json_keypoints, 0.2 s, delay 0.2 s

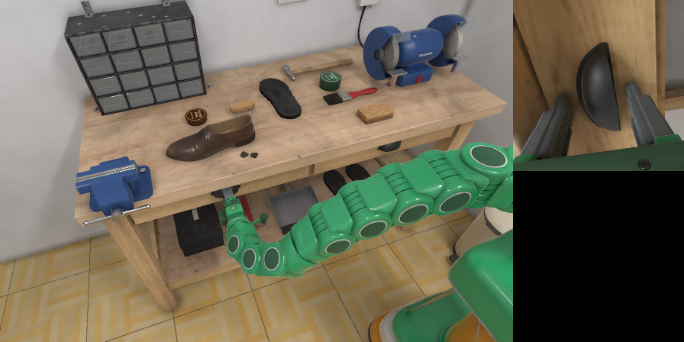R 615 674 769, 100 0 -1, -1 -1 -100, 56. Camera -43 767 1557, 66 -20 -72, -32 -95 -3
{"arm": {"points": [495.2, 674.0, 770.1, 615.5, 674.3, 807.1, 614.8, 673.8, 731.1]}}

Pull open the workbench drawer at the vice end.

{"arm": {"points": [495.2, 674.3, 770.7, 615.3, 674.5, 788.7, 615.0, 674.4, 750.8]}}
